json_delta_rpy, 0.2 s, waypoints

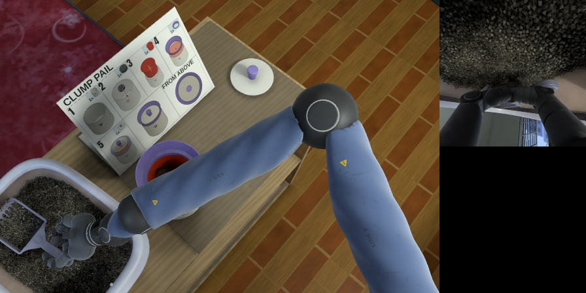R 875 172 86, 50 58 -65, -80 60 -8, 0, tips 0 -2 164, 15 -24 121, -15 33 179. Base. Camera 444 -28 1173, 30 -26 -92, -65 -76 0

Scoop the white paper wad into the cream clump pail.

{"arm": {"position": {"x": -20.5, "y": -8.9, "z": 23.7}, "rotation": {"roll": 0.0, "pitch": 0.8, "yaw": -1.0}, "thumb": {"thumb_x": 0.0, "thumb_y": 4.5, "thumb_z": -2.2}, "index": {"index_x": 0.0, "index_y": 0.2, "index_z": 0.7}, "middle": {"middle_x": 0.0, "middle_y": -15.2, "middle_z": -4.4}}, "base": {"forward": -0.1, "left": -0.1, "turn_left": 0.0}}
